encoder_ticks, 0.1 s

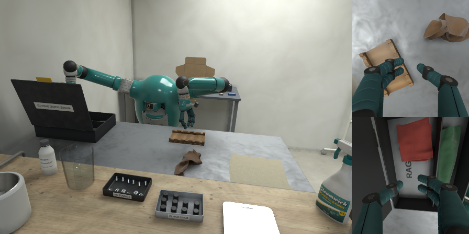R joints 141 102 -93 97 -74 97 26, 490 -421 174, 14 0 -99, -99 0 -14, 30, tips 0 -24 145, 12 23 147, -12 23 146. L joints 130 79 -81 102 -80 101 23, 520 285 136, 9 18 -98, 88 -47 -1, 26, tips 0 22 145, 12 -21 146, -12 -21 146. Torso joints 370. Base. Camera 1670 389 621, -92 -14 -36, -16 99 3
3653,3204,986,3157,1209,3150,2340,30,0,-24,145,12,23,147,-12,23,146,3523,2951,1122,3209,1134,3200,2305,26,0,22,145,12,-21,146,-12,-21,146,370,0,0,2048

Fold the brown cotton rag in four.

3652,3204,986,3157,1209,3149,2340,30,0,-25,145,12,23,147,-12,23,147,3518,2943,1105,3226,1078,3189,2226,26,0,23,145,12,-21,146,-12,-21,147,370,0,0,2048
